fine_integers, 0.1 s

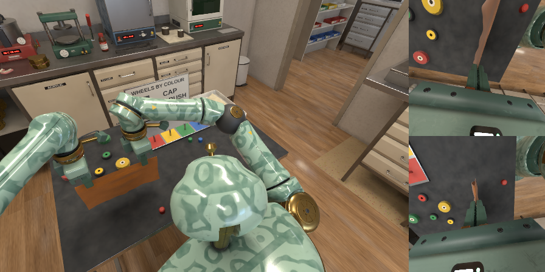R 528 35 165, 0 -1 -100, -100 1 0, 2. L 535 203 167, -1 0 -100, -100 1 1, 2. Base. Camera 60 118 691, 60 -41 -68, -55 -83 2
52800,3476,16548,22109,-22255,81,215,53532,20348,16700,22089,-22286,-79,225,0,0,0

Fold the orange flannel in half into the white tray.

52809,3409,16545,22113,-22260,80,0,53539,20310,16707,22102,-22297,-98,0,190,-4538,-12
